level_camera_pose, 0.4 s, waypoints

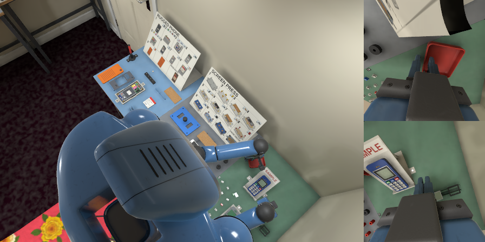R 435 1310 108, 38 91 19, 45 0 -89, 6. L 381 1373 369, 0 100 0, 100 0 8, 22. Base. Camera 1407, 0 92 40, 100 0 0
R609828277538591519545500411006 L595843342500600500600500508022 B500500500

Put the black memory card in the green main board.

R609827277538591519545500411008 L596836342500600500600500508022
